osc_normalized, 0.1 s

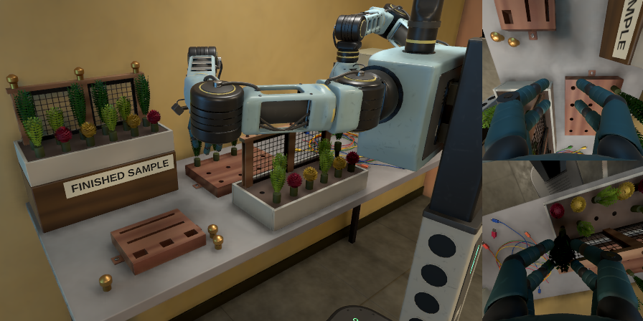R 264 -73 242, 0 0 -100, 42 91 0, 22, tips 19 -20 130, 19 19 131, -19 20 131, -19 -21 131. L 452 291 179, 0 0 -100, 98 -19 0, 38, tips 19 27 131, 19 -27 131, -19 -27 131, -19 27 131. Base. Camera -248 900 552, 63 -66 -41, -73 -69 0

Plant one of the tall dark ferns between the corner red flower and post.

[0.000, 0.000, -0.014, 0.000, 0.000, 0.000, 0.86, 0.000, 0.000, 0.000, 0.000, 0.000, 0.000, 0.000, 0.000, 0.000, 0.000, 0.000, 0.000, 0.000, 0.000, 0.000, 0.000, 0.000, 0.000, 0.32, 0.000, 0.000, 0.000, 0.000, 0.000, 0.000, 0.000, 0.000, 0.000, 0.000, 0.000, 0.000, 0.000, 0.000, 0.000]
